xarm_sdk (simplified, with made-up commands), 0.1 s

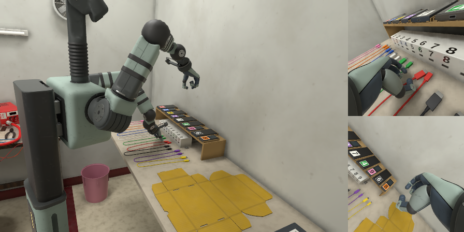R 535 -118 404, 1 4 -100, 98 -21 0, 11, tips 14 23 90, 14 56 91, 5 37 62, -9 34 55. L 592 128 21, 43 -26 -87, -51 -86 0, 9, tips 15 -24 91, 15 -55 91, 6 -37 63, -8 -33 55. Base. Camera -264 -859 647, 65 68 -33, 74 -67 8
right.set_servo_cartesian([535.5, -117.6, 403.7, 179.8, -2.6, 78.1])
right.set_gripper_position(113)
right.move_thumb(14.5, 23.0, 90.2)
right.move_index(14.4, 56.1, 91.3)
right.move_middle(5.2, 36.5, 62.4)
right.move_ring(-8.6, 34.1, 55.3)
left.set_servo_cartesian([592.2, 128.2, 20.9, 179.8, -29.9, -30.4])
left.set_gripper_position(94)
left.move_thumb(14.6, -24.3, 90.7)
left.move_index(14.9, -54.8, 91.5)
left.move_middle(5.6, -36.8, 62.7)
left.move_ring(-8.2, -33.4, 55.4)
base.move(0.0, 0.0, 0.0)

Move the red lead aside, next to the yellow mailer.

right.set_servo_cartesian([535.6, -117.8, 403.6, 179.8, -2.6, 78.1])
right.set_gripper_position(115)
right.move_thumb(14.5, 22.9, 90.2)
right.move_index(14.5, 55.8, 91.5)
right.move_middle(4.8, 36.6, 62.7)
right.move_ring(-8.6, 34.3, 55.4)
left.set_servo_cartesian([594.2, 126.9, 19.9, 179.8, -30.1, -29.9])
left.set_gripper_position(98)
left.move_thumb(14.5, -24.2, 90.7)
left.move_index(14.4, -54.7, 91.5)
left.move_middle(5.6, -37.0, 62.2)
left.move_ring(-8.2, -33.5, 55.0)
